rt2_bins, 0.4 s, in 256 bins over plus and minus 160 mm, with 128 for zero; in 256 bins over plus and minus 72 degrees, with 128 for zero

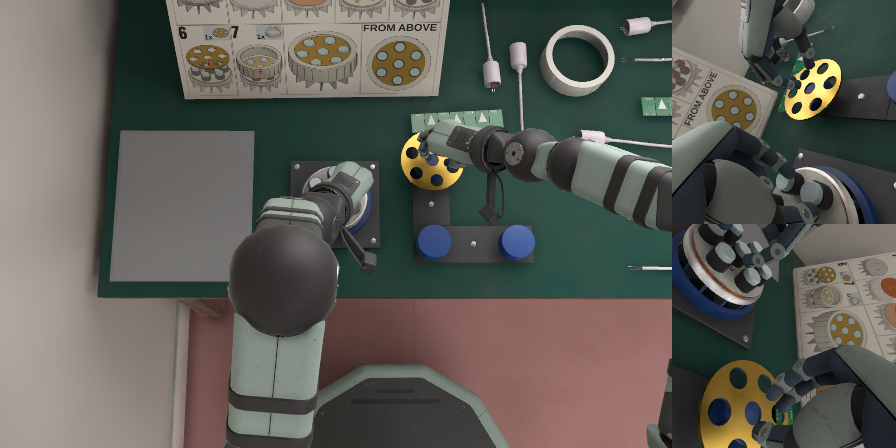R 550 -28 64, 10 1 -99, 50 86 6, 17, tips 12 25 104, 20 55 105, 5 55 105, -9 34 55. L 476 106 84, -1 0 -100, -87 50 0, 14, tips 13 -20 104, 13 -58 105, 5 -36 60, -8 -34 54. Base. Camera 202 140 1106, 23 -1 -97, -1 -100 1

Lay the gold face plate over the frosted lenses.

0 128 128 128 128 128 128 200 128 128 128 128 128 128 128 128 128 128 128 128 117 186 154 122 128 140 209 128 128 128 128 128 128 128 127 129 128 128 128 128 128 128
